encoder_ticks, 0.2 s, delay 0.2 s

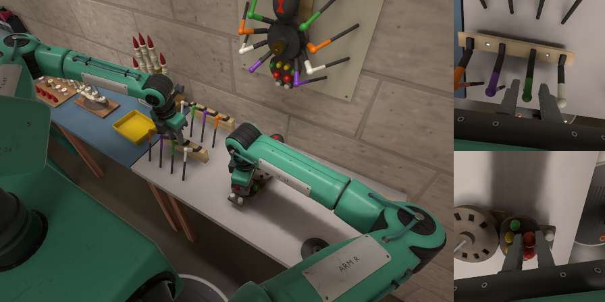R joints 77 30 -89 114 -103 90 -21, 480 -68 86, 0 0 -100, -97 -25 0, 19. L joints 102 50 -112 120 88 -74 -112, 501 221 125, 4 0 -100, -1 -100 0, 30. Torso joints 583. Base. Camera 103 -323 801, 50 41 -76, 56 -82 -8
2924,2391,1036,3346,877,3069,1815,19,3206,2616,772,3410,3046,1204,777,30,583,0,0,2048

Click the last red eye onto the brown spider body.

2915,2390,1030,3345,866,3062,1815,0,3206,2616,772,3410,3046,1204,777,30,583,0,0,2048
